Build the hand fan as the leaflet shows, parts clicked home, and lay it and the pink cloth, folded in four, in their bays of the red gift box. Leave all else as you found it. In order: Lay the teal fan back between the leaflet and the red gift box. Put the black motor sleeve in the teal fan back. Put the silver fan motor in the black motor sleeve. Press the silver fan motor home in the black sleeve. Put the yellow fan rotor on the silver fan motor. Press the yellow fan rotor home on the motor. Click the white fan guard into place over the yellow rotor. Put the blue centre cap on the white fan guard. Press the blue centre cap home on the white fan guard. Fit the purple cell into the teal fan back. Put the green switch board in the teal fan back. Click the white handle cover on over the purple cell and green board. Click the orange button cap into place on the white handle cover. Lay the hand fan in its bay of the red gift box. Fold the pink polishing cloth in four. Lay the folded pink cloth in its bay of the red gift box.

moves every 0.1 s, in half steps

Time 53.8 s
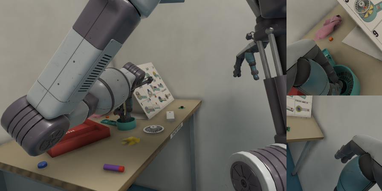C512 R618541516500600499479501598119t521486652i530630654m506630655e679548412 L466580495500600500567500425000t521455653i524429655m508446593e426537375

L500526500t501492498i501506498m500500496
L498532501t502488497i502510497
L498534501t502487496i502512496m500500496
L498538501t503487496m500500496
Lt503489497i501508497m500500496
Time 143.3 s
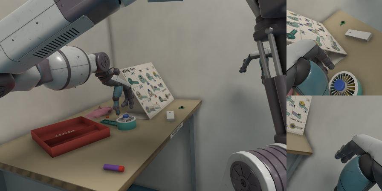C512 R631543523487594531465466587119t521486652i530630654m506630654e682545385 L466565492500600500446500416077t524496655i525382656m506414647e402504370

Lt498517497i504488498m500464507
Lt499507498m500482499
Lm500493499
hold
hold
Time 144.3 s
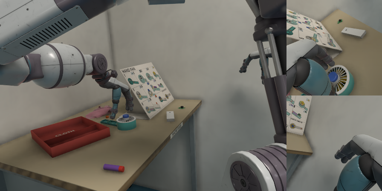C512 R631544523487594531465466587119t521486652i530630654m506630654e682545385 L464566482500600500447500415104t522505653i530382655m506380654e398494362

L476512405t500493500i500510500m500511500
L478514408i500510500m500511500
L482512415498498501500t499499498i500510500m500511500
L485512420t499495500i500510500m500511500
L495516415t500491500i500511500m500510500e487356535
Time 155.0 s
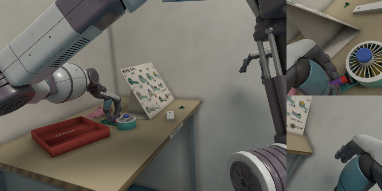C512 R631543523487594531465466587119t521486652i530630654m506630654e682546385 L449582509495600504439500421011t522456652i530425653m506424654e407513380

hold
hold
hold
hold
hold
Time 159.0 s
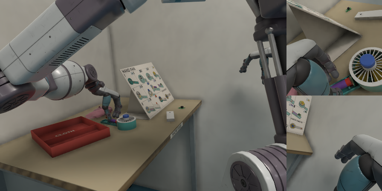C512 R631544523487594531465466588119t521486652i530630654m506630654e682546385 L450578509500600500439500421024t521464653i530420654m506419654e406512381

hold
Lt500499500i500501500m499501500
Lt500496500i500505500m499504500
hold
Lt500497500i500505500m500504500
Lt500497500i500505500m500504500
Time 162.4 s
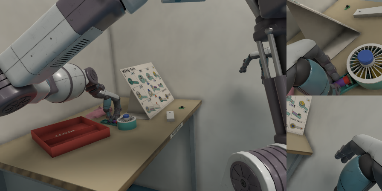C512 R631543523487594531465466587119t521486652i530630654m506630654e682546385 L450581509500600500439500421008t522454652i529426654m506425655e407514381

Lt501500500i501498501
L500496500t500503501i501500500
L500488500t500504501m499501499
L500472500t499503501i500501500
L503454500
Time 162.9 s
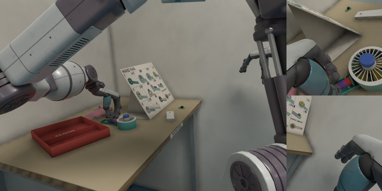C512 R631543523487594532465466587119t521486652i530630654m506630654e682546385 L450578509500600500439500421012t521458653i530426655m506425654e406513382

L511442504m500501500
L520438510
L525448513
L524466511
L519484508
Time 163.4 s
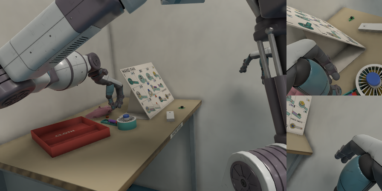C512 R631544523487594531465466588119t521486652i530630654m506630654e682546385 L455565511500600500439500420012t521458653i530426655m506426654e405510385

hold
hold
hold
L500500500
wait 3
Lt500502500i500497501
Lt500513502i499484503m501508493
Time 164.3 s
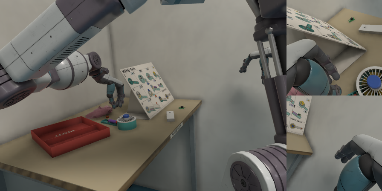C512 R631543523487594531465466587119t521486652i530630654m506630654e682546385 L456565512500600500439500420013t521459653i530425655m506426654e405510385

Lt500532503i496464503m502521470
Lt500544500i494454498m502518453
Lt500541496i493464494m502508453
Lm501501473
hold
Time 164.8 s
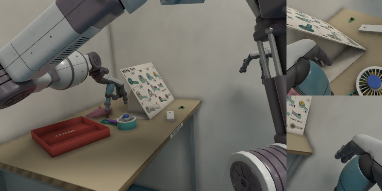C512 R631544523487594531465466587119t521486652i530630654m506630654e682546385 L456565512500600500439500420080t521510653i522373653m508446598e405510385

Lm500500495
Li500499500m500499497
hold
hold
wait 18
L510500490t501492501i500510502
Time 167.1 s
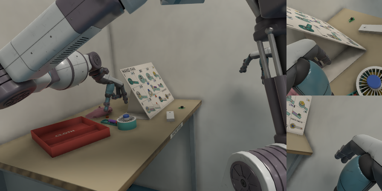C512 R631544523487594531465466588119t521486652i530630654m506630654e682546385 L456565512500600500439500420085t521513652i522370653m509446593e405510385

L520498477t501488501i500514502
L537498456500502500500t500487501i500514501
L549496446t500489500i500511500
L561500452500504500500t500490500i500510500
L571504470500506500500t500490500i500510497
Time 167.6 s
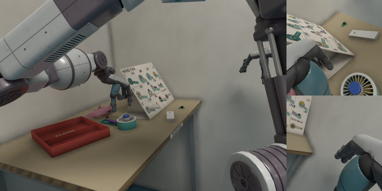C512 R631543523487594532465466587119t521486652i530630654m506630654e682546385 L465564502500600500438500421057t522495653i522391655m509446593e404509379

L578512505499506498500t500490496i500511491
L582516537499504498500t501489489i502510486
L587514562500504500500t502490484i503509484
L588512570t501493487i502508490
L589508575500502500500t501494491i501509496
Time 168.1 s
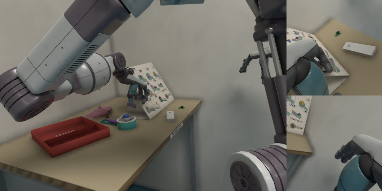C512 R631544523488594531465466588119t521486652i530630654m506630654e682546385 L486568511500600500435500424031t524479638i525409636m509446593e415522394

L589510575t500492495i501510499
L588508573502502499500t501490498i501505500
L590510572t500492499i500505500
L590510572503502500500t500494500i500503500
L590510572t500499500
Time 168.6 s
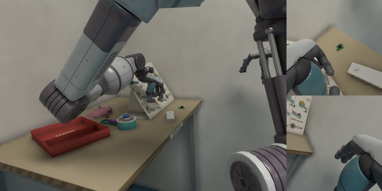C512 R631544523488594531465466588119t521486652i530630654m506630654e682546385 L509570530500600500434500425013t524467633i526419635m509446593e432533417

L586512570501502502500t500499500i500501500
L582512568t500498500
L578516564502502499500t500500499i500502499
L573518560t501497498i501505498m500500497
L566518552t500500499i500501500m500499500
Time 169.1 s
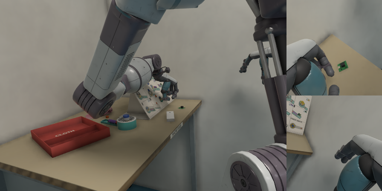C512 R631544523488594531465466588119t521486652i530630654m506630654e682546385 L529574546500600499433500426010t524465633i526422634m509446592e450536435

L557514547t500497500i500502500m500500499
L542512534t500499501i500497501m500500501
L527508522m500500501
L511502511m500500501
L505500503500502500500
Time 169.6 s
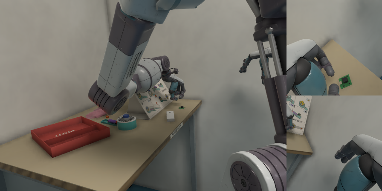C512 R631544523488594531465466588119t521486652i530630654m506630654e682546385 L539576554500600500433500426009t524463633i526420635m509445593e460536443

hold
hold
L502506499502502499500
L507514499502504499500
L516524500500508500500
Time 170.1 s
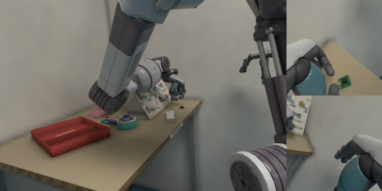C512 R631544523487594531465466588119t521486652i530630654m506630654e682546385 L540578554500600500431501427009t524463633i526420635m509446593e460537443

L521530501501512502500
L520536500501510502500
L514538499500508500500
L508532501
L503526500
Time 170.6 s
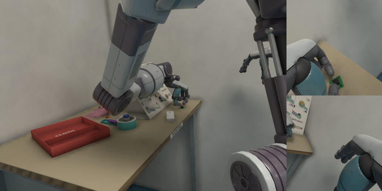C512 R631544523487594531465466588119t521486652i530630654m506630654e682546385 L544585554500600500426500433009t524463633i526420635m509446593e464538444

L502518499
L500510500
hold
L498502501
hold
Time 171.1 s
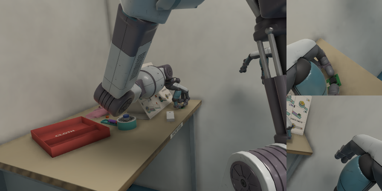C512 R631544523487594531465466587119t521486652i530630654m506630654e682546385 L544589554500600500426500433009t524463633i526420635m509446593e464539443

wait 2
L500500500
L500502500t500498500i500501500
Lt500495500i500505500
hold
Li500505500
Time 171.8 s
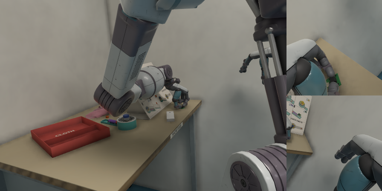C512 R631544523487594531465466588119t521486652i530630654m506630654e682546385 L544589555500600500426500433003t524458633i527425635m509446593e464539443

Lt500498500i501505500
Lt500498500i501505500
Lt500497500i501505500
Lt500500499i500501499
Lt500498498i500502498m500500497
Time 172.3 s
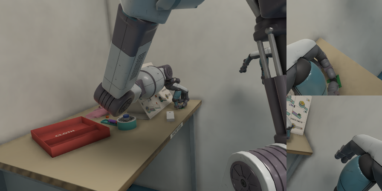C512 R631544523487594531465466587119t521486652i530630654m506630654e682546385 L544589554500600500426500433000t524458633i527429635m509445593e464539443

Lt500496497i500504497m500501496
Lm500500496
Lt501495498i501505498m500500496
L500498500m500500496
L500492500m500500496
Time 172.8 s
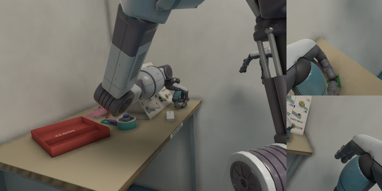C512 R631544523487594531465466588119t521486652i530630654m506630654e682546385 L544589554500600500426500433000t524457632i527429635m509446586e464539443

L498480497t501495499m500500496
L487466490
L471458479502500499500m500500496
L452454464
L434454448502498499500
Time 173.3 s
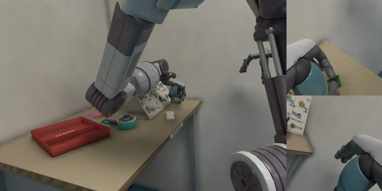C512 R631544523487594531465466587119t521486652i530630654m506630654e682546385 L537579549501600502426501433000t524456633i527429635m509446580e458537440

L419454439502496496500m500499498
L411458432
L408460432502498496500
L410460431502498496500
L408462432502498496500
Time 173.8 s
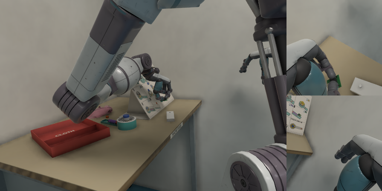C512 R631544523487594531465466587119t521486652i530630654m506630654e682546385 L515568533504600505428506431000t524456633i527429635m509445579e437535421

L408460432500496497500
L408458435500496497500
L408456438502494496500
L405456440502494496500
L405456440502492496500
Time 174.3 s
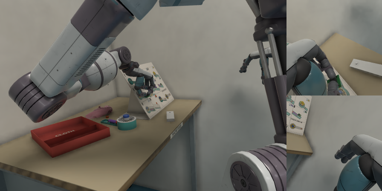C512 R631544523487594532465466587119t521486652i530630654m506630654e682546385 L492557517506600507432510428000t524456633i527429635m509445579e418525400

L404454443502490496500
L404456446502490496500
L407468456503492498500
L411484468502492499500
L419514490496494501500
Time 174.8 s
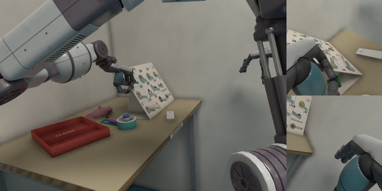C512 R631543523487594532465466587119t521486652i530630654m506630654e682546385 L469549506508599511438513423000t524456633i527429635m509445579e404508379

L420540512492498503500
L425568531491500507500
L428580541489500509500
L433584545490500510500
L435582543493500508500
